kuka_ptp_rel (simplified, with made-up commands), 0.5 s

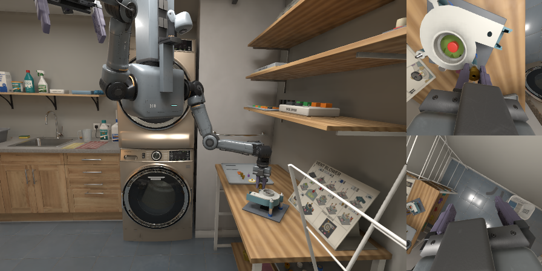R joints 152 -1 114 79 75 40 -165, 508 -500 1645, 43 0 -90, 0 -100 0, 94. L joints 17 6 32 74 -64 -94 -39, 471 401 1003, 0 0 -100, -95 -32 0, 24. Torso joints 778. Base. Camera 1054 -633 1515, -71 68 -19, 69 72 3

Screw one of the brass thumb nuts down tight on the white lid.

R: PTP_REL {A1 0.04, A2 0.04, A3 0.04, A4 -0.11, A5 0.03, A6 0.08, A7 0.09}
L: PTP_REL {A1 0.95, A2 0.68, A3 0.04, A4 -1.57, A5 -4.69, A6 -0.08, A7 -56.74}
L: GRIP(0.0)
